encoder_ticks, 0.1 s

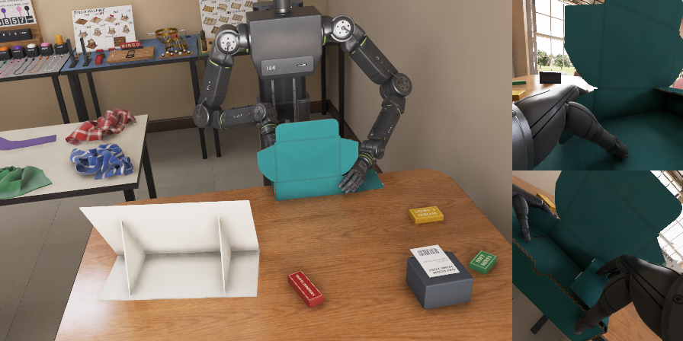R joints -3 24 -41 127 -17 -66 43, 407 -71 822, 27 6 -96, 95 14 27, 81, tips 12 -11 103, 16 80 106, 3 90 105, -11 90 102, -23 88 86. L joints 17 44 -56 87 32 12 58, 491 114 774, 23 -80 -56, -93 0 -38, 81, tips 23 12 103, 18 -80 106, 3 -90 105, -11 -90 102, -24 -88 86. Torso joints 734. Base. Camera 1999 -221 1666, -88 3 -47, 8 99 -8
2013,2325,1584,3488,1852,1299,2539,81,12,-11,103,16,80,106,3,90,105,-11,90,102,-23,88,86,2238,2545,1409,3040,2416,2189,2709,81,23,12,103,18,-80,106,3,-90,105,-11,-90,102,-24,-88,86,734,0,0,2048

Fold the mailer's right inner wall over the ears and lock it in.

2031,2315,1579,3481,1872,1264,2520,81,14,-8,104,17,81,106,4,91,105,-10,90,102,-24,88,85,2227,2529,1418,3017,2402,2207,2685,81,-2,13,100,18,-77,107,3,-90,105,-11,-90,102,-24,-88,86,733,0,0,2048
